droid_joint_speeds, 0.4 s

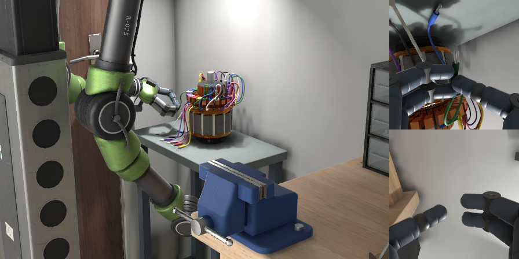R joints 4 -22 62 -141 -57 66, 391 -283 -1, 100 7 0, -7 100 1, 14, tips 0 -16 130, 12 15 131, -12 15 131. L joints 32 -18 96 89 -28 142, 498 286 82, 71 -51 -49, 68 68 28, 0, tips 0 7 129, 12 -9 132, -12 -4 130. Torso joints 665. Base. Camera -619 -1353 672, 55 77 -32, 81 -59 -1

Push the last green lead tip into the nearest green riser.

[0.00, 0.00, 0.00, 0.00, 0.00, 0.00, 0.89, 0.000, 0.000, 0.000, 0.000, 0.000, 0.000, 0.000, 0.000, 0.000, 0.13, 0.00, -0.12, 0.65, -0.33, 0.34, 1.00, 0.000, 0.000, 0.000, 0.000, 0.000, 0.000, 0.000, 0.000, 0.000, 0.000, 0.000, 0.000, 0.000]
